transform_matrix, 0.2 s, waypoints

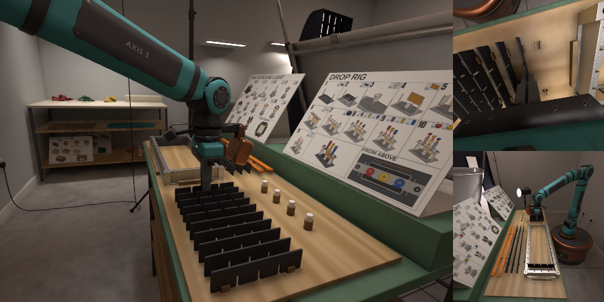R 573 136 45, 0 0 -100, 17 99 0, 2. Camera 314 -360 299, 52 81 -27, 85 -53 5
matrix: -0.985 0.170 0.001 0.573 0.170 0.985 0.002 0.136 0.000 0.002 -1.000 0.045; gripper: 0.002

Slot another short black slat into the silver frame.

matrix: -0.985 0.170 0.000 0.573 0.170 0.985 0.002 0.137 0.000 0.002 -1.000 0.052; gripper: 0.000
